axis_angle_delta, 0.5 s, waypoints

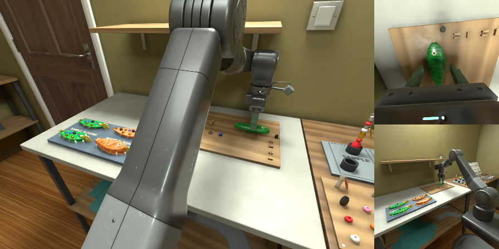R 714 -122 51, -1 0 -100, -100 1 1, 64. Base. Camera 67 -121 421, 78 34 -53, 38 -93 -3

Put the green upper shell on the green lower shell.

position: 0.0 0.0 -1.9
base: 0.0 0.0 0.0
